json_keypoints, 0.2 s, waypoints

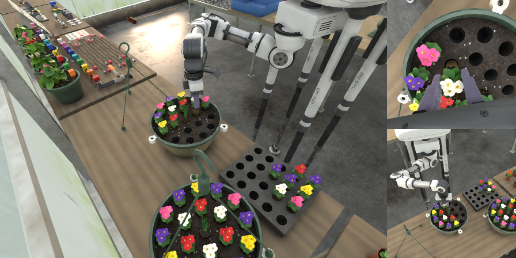R 674 34 1027, 0 0 -100, 26 97 0, 33. Base. Camera 910 635 1557, -23 -64 -73, -92 39 -5
{"arm": {"points": [674.6, 33.8, 1147.2, 667.3, 8.8, 1027.2, 680.9, 59.9, 1027.3]}, "base": [0.0, 0.0, 0.000]}

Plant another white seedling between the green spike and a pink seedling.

{"arm": {"points": [675.4, 35.1, 1129.7, 667.5, 9.6, 1009.9, 680.7, 59.4, 1009.5]}, "base": [-0.5, -0.1, 0.000]}
